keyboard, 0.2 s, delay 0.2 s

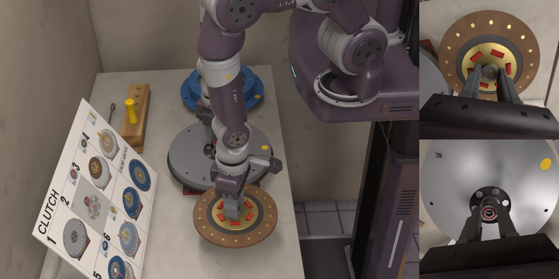R -30 925 1082, 1 100 0, 86 0 -51, 31. L 4 898 822, 0 100 0, -33 0 -94, 32. Base. Camera 1023, -4 65 76, 100 6 0

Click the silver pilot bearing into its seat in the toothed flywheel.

R> x10 L> x32
